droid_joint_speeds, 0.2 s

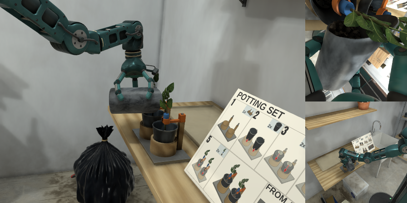R joints -8 48 53 -4 -95 140, 576 -10 1049, -36 -52 -78, -59 -52 62, 102, tips 0 -74 150, 46 27 153, -44 25 153. Torso joints 827. Base. Camera -69 -717 1367, 68 66 -32, 71 -70 7

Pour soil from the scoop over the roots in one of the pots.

[0.00, 0.00, -0.01, 0.00, 0.01, 0.00, 0.41, 0.000, 0.000, 0.000, 0.000, 0.000, 0.000, 0.000, 0.000, 0.000, 0.000, 0.000, 0.000, 0.00]
